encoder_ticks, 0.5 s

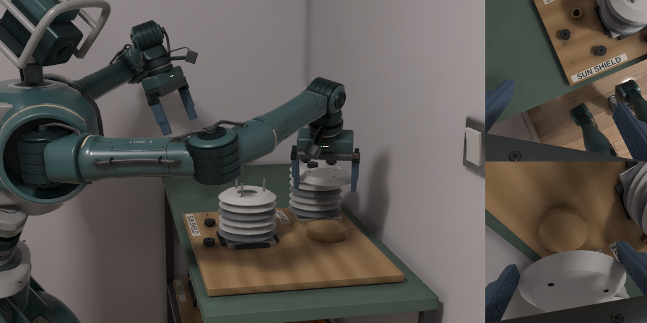R joints 93 31 -78 66 -83 86 -31, 605 -157 152, 14 31 -94, -92 40 0, 107. L joints 107 43 -68 128 103 -100 48, 345 116 240, 32 -12 -94, -63 -77 -11, 110. Torso joints 324. Base. Camera 77 -1545 582, 24 94 -25, 97 -24 0
3112,2399,1155,2795,1108,3031,1700,107,3266,2532,1280,3508,3219,905,2596,110,324,0,0,2048

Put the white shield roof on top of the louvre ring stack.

3175,2514,1129,3156,1081,3020,2175,97,3266,2532,1280,3508,3219,905,2596,110,323,0,0,2048
